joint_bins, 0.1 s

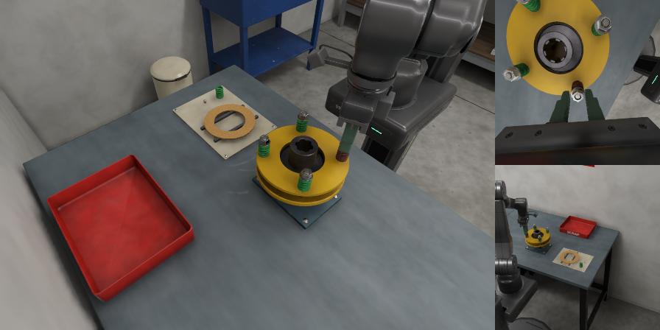R joints -26 22 101 0 58 93, 439 112 170, -1 0 -100, -92 -39 1, 25. Torso joints 493. Base. Camera 843 299 581, -41 -49 -77, -76 65 -1

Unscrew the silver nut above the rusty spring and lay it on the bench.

128 127 129 127 127 175 58 128 128 128 128
